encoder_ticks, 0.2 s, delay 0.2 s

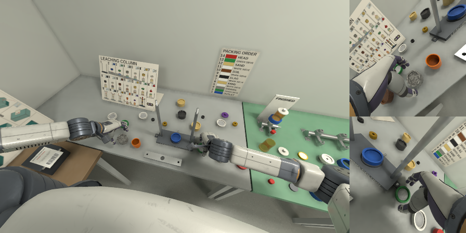R joints 52 35 -89 119 16 -77 78, 442 -52 38, 0 0 -100, 98 20 0, 71, tips 15 4 124, 24 90 125, 6 90 125, -10 40 66, -22 39 59. L joints 88 96 -127 124 35 -27 47, 377 392 63, 0 0 -100, -98 20 0, 76, tips 15 -1 124, 24 -92 125, 6 -92 125, -10 -40 66, -21 -39 60. Torso joints 724. Base. Head 15 51. Camera 123 20 649, 61 16 -78, 26 -97 0
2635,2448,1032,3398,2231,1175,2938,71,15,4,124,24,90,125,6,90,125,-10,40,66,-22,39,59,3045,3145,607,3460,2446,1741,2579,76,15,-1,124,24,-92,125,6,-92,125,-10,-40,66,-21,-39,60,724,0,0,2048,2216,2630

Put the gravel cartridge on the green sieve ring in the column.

2616,2440,1025,3369,2206,1194,2943,58,15,10,124,24,83,125,6,82,125,-10,40,66,-21,39,59,3045,3145,607,3460,2446,1741,2579,76,15,-1,124,24,-92,125,6,-92,125,-10,-40,66,-21,-39,60,724,0,0,2048,2217,2630
